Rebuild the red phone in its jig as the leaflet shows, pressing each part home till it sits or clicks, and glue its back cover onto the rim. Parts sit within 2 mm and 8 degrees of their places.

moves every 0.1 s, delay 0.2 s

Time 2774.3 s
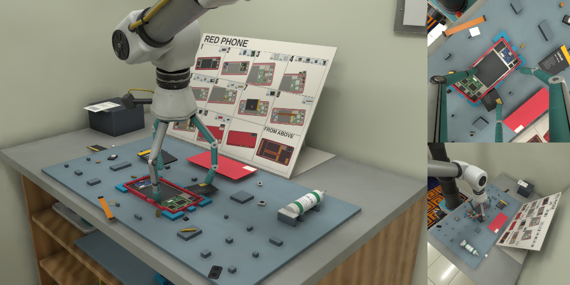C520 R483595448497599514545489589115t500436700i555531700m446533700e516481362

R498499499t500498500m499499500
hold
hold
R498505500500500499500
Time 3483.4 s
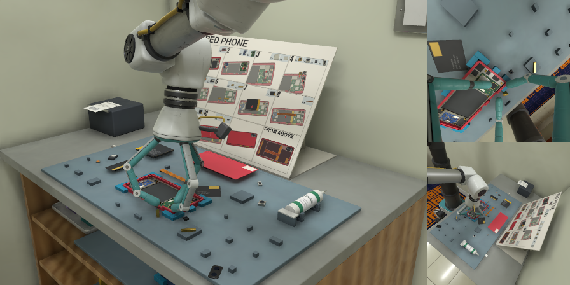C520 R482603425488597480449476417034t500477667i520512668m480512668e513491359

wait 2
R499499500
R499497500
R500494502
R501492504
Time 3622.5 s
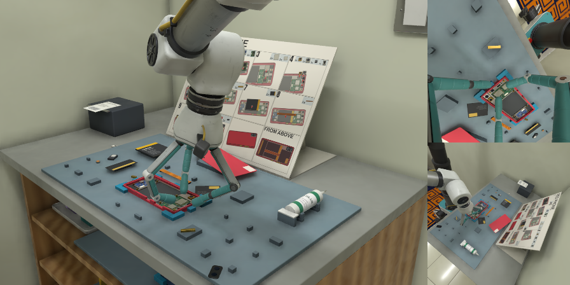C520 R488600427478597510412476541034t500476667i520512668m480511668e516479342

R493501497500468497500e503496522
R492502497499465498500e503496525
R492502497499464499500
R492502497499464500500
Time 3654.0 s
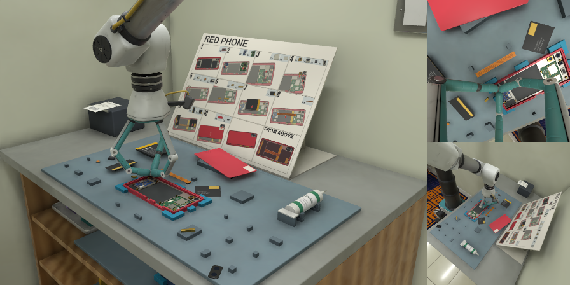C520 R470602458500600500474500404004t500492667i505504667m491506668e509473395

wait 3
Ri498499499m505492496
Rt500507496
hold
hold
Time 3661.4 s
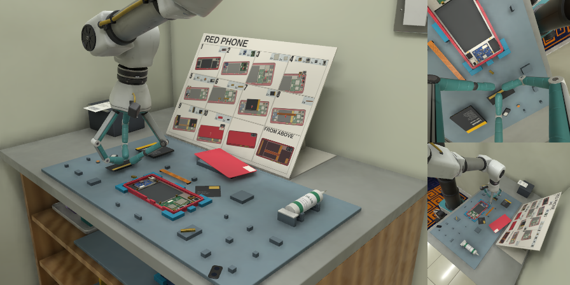C520 R452599470486599503405486526016t500485667i512507667m488507667e503490395

R467500523498501493500
R478500516499500495500
R486500509500500497500
hold
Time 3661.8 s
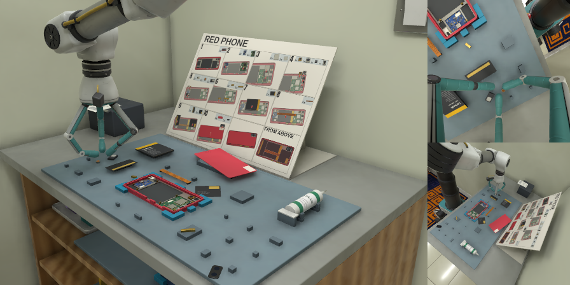C520 R438599481497600500404497528018t500485668i513507668m487508668e491492412

hold
hold
hold
hold
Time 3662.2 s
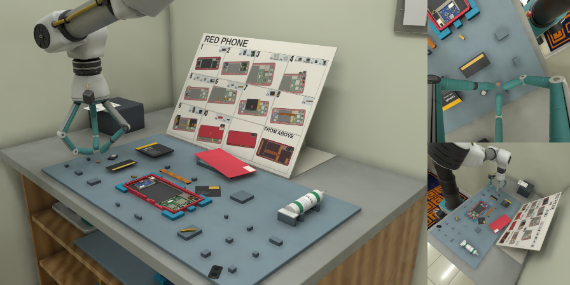C520 R435599483500600500404500528018t500485668i513507668m487508668e488492416

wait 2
R499506500500502499500
R499512500500504499500
R499516500500505500500
R499515500500504500500
R500513500
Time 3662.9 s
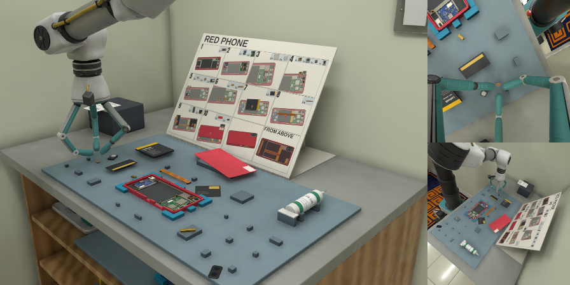C520 R435600483500600500404500529018t500485668i513507668m487508668e487493416

R499510500
R499507499
R498504500
hold
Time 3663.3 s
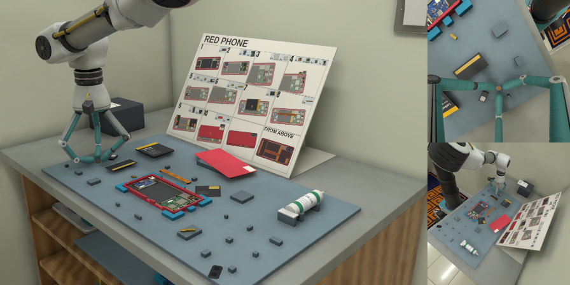C520 R435605483500600500406500533018t500485668i513507668m487508668e486496415

hold
hold
Rt500505500i495498500m504497500
hold
Rt500505500i495498500m504497500
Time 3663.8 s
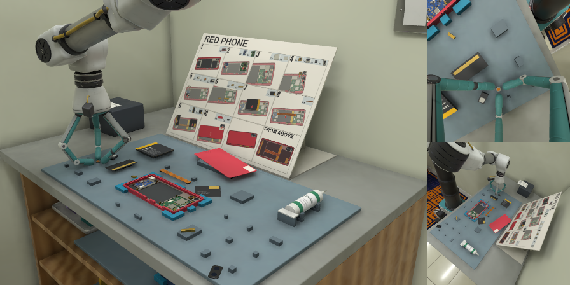C520 R435605483500600500406500533018t500485668i513507668m487508668e485497415

Rt500505500i496497500m504498500
Rt500505500i496497500m505498500
Rt500501499i498499499m502499499
R499501499t500503497i495497496m505498496
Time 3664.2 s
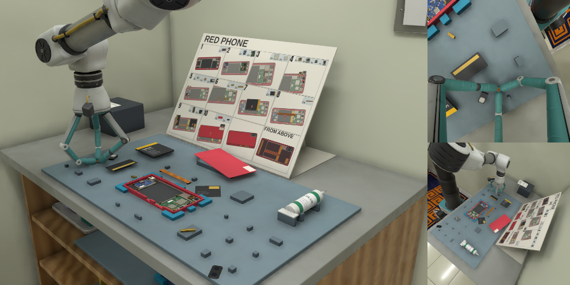C520 R435605484500600500405500533006t500491668i508505668m491505668e485497415

hold
hold
Rt500503498i495497497m505497497
Ri494497496m506497497
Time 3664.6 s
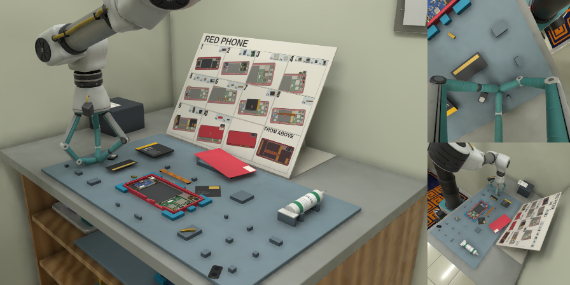C520 R435605484500600500405500533004t500493666i508504667m492504667e485497415

Rt500504497i493496495m506496496
Rm507496496
hold
hold
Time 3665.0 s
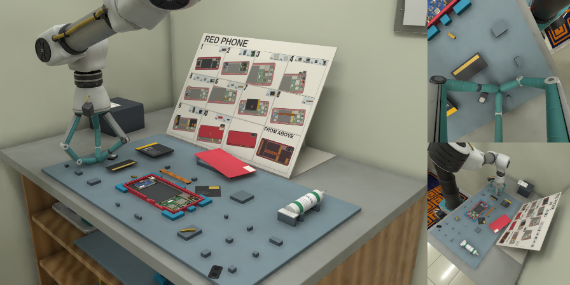C520 R435605483500600500405500533004t500493666i508504667m492504667e485497415

R499500500
R499498500
R499495500
R499493499
R499491499
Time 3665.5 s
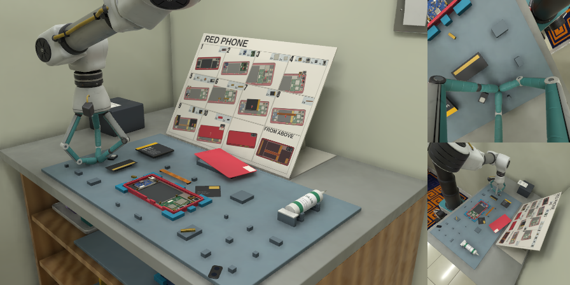C520 R435605483500600500405500533004t500493666i508504667m492504667e485497415

R499491499
R498492500
R498493500
hold
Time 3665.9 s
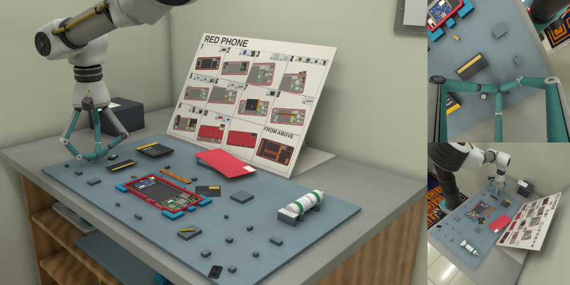C520 R435602483500600500405500533004t500493666i508504667m492504667e486495415

hold
R499500499
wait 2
R505500495
R512499490
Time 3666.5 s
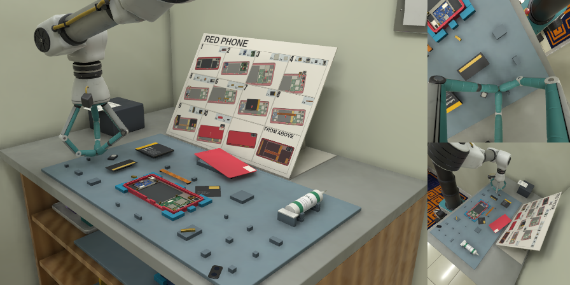C520 R435600483500600500405500533004t500493666i508504667m492504667e487494415

R527499479500499500500
R539499469500497500500e530489469
R549500462
R553500459499497500500
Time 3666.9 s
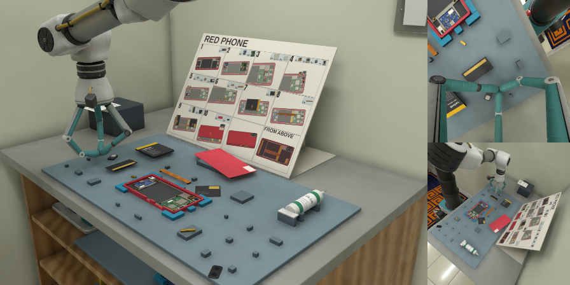C520 R439600481500600500405500533004t500493666i508504667m492504667e490494412

R553501459499497500500
R551500460499497500500
R545500464500497500500
R537501470e518489467
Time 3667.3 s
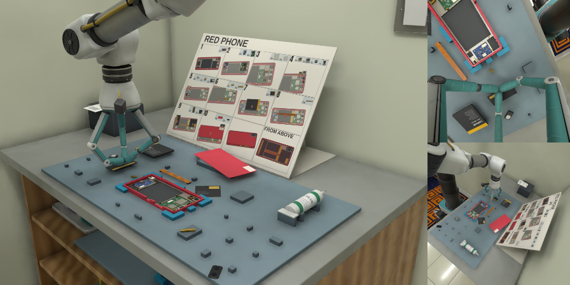C520 R456600468500600500404500529004t500493666i508504667m492504667e502489398

R525504480500498499500
R515506488499499499500
hold
hold
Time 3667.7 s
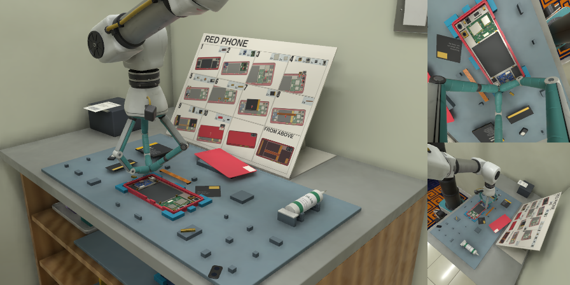C520 R470600458500600500404500527004t500493666i508504667m492504667e509486385

R499502499
hold
hold
hold
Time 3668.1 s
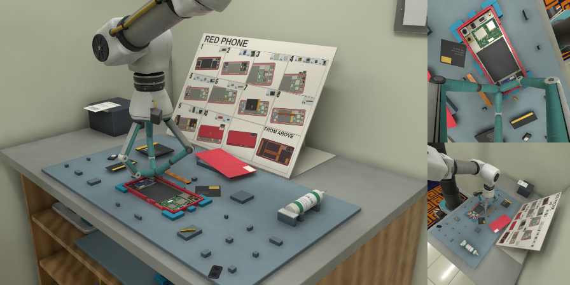C520 R472601457500600499403500526004t500493666i508504667m492504667e509486385

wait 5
R499502499
R499504499501500500500
R499506499
R499506500
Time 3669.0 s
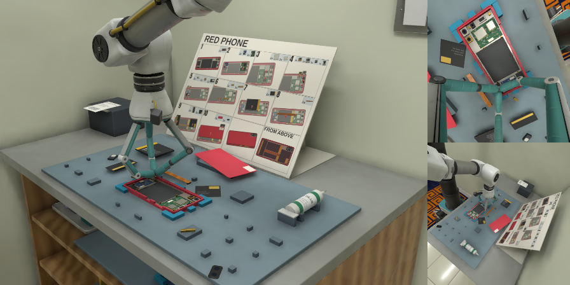C520 R472602457500600499403500526004t500493666i508504667m492504667e509486385

hold
R498502500t500503499i495497497m505497497
Rt500501499i498499499m502499499
Rt500499500i501500500m499500500
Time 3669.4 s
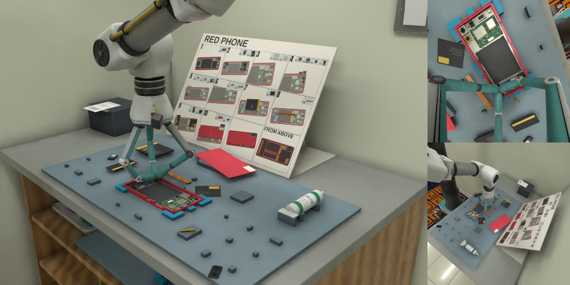C520 R472603457500600500403500526004t500493666i508504667m492504667e509487384

Ri501501500m499501500
Rt500498500i502501500m498501500
Rt500497500i503502500m498502500
Rt500497501
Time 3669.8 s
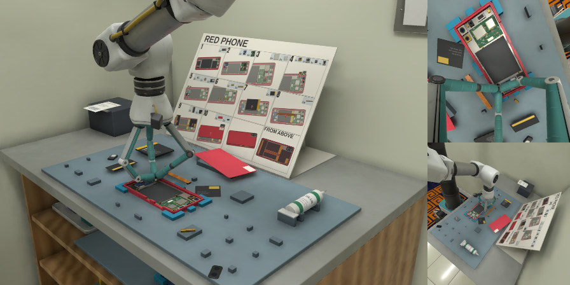C520 R472603457500600500403500526005t500492666i508504667m491504667e509487384

hold
Rt500499501
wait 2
R499499500
R499497500t500497500i502502500m497502500
R499494499t500494500i504503500m495503500
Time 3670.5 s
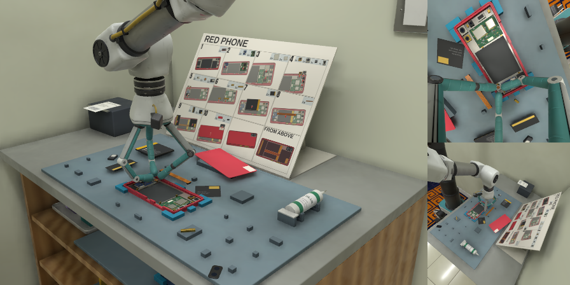C520 R472603457500600500403500526011t500488667i511506667m490506667e509487384

R498491499
hold
hold
hold
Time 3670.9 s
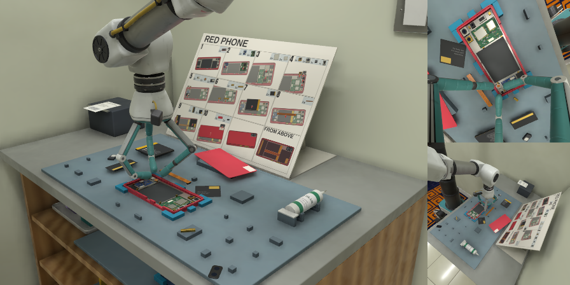C520 R472601457500600500403500526022t500482667i515508667m485509667e510486384

R499500500
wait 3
R497501500501503502500i501501500m499500500
R496501501502506505500
R494502502504511509500
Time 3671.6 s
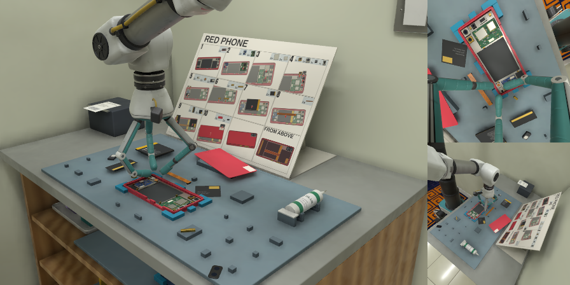C520 R472600457500600500403500526022t500482667i515509667m485509667e510486384

R493503503506515512500
R492503503506516513500
R492503503506515513500
R494502502504511510500
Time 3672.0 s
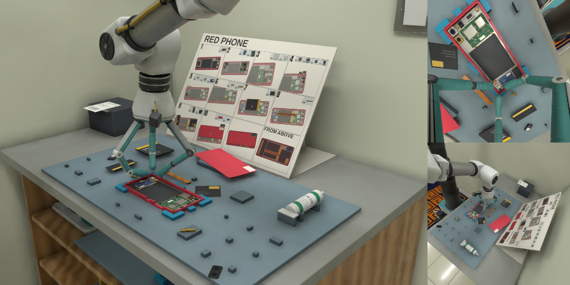C520 R470601458490599505408489538024t500482667i516510667m484509667e511487380

R495502502503507507500
R497504501501504504500
R498505500
R498506500
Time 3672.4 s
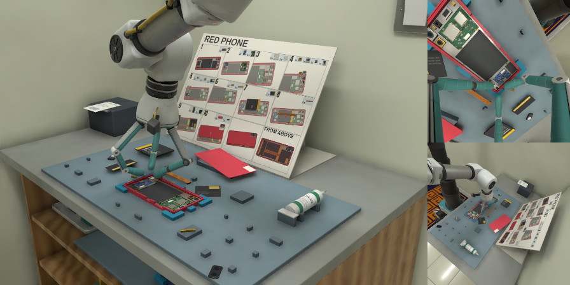C520 R468602459480597512415477548024t500482667i516510667m484509667e511489374

R498506499
hold
hold
Rt500499501
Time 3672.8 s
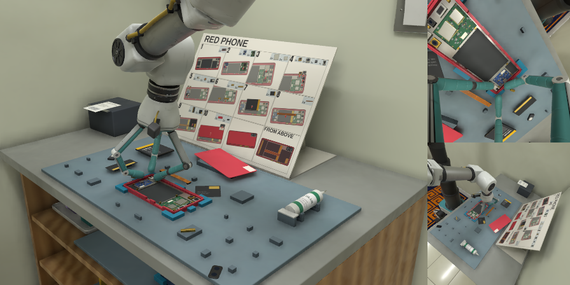C520 R468603459479597512416476549023t500483667i516510667m484509667e511490374

hold
Rt500498502
hold
Rt500497502
Rt500497502
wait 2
R498495499
R497488501500498499500t500493502i503501500m498502500
R493486505502490498500t500493502
R488488512503481495500t500498500i502501500e499490521
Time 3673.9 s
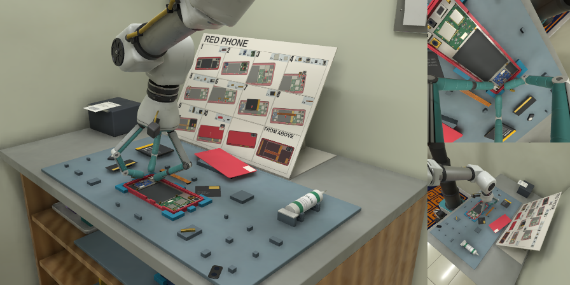C520 R467602459479597512416476549025t500481668i516510667m484509667e511490374

R484494517504472494500t500502499
R481497521504467492500m499500500
R480500521503464492500
R480500521503463492500
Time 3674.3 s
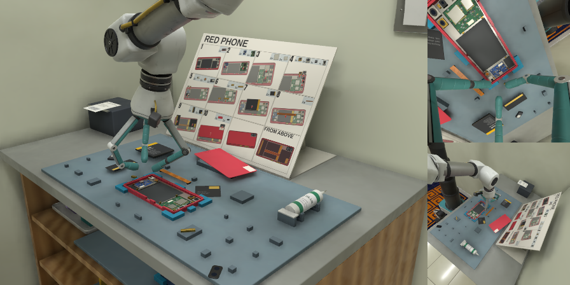C520 R464599463481598511407479529030t500478668i519511667m482511667e511487378

R480500521503463492500
R480500522503463492500
R480500522502463492500
R480500522502463493500e482491540
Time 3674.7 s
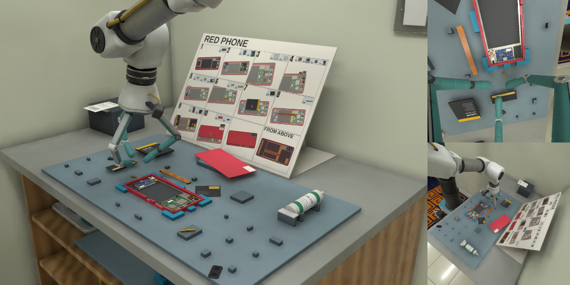C520 R458599470486599508402487487030t500478668i519511667m481511667e507486390

R479501522501463494500
R480500522501463494500
R479500521500463494500
R480500521500463494500
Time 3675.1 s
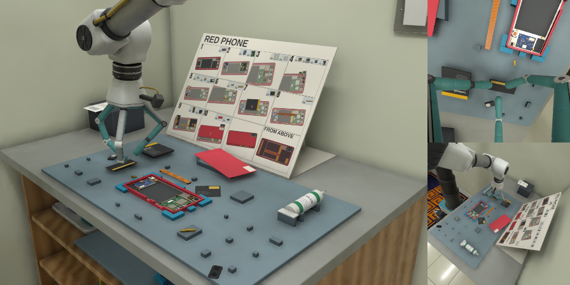C520 R452599477491599505416495447030t500478668i519511667m481511667e502483403

R480500521500463494500
R481501520499464495500
R483500518499469496500
R486500515499474496500
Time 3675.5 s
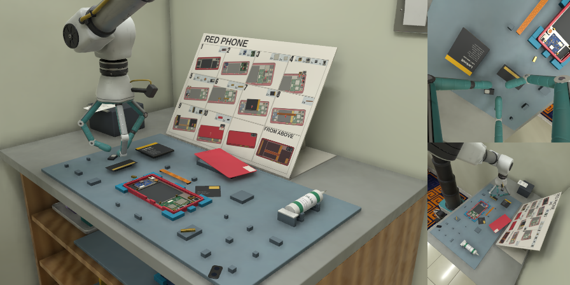C520 R446599484496600502445499416030t500478668i519511667m481511667e494481414

R489500510499481497500
R492500507500487498500
R495501503500493499500
R497501501
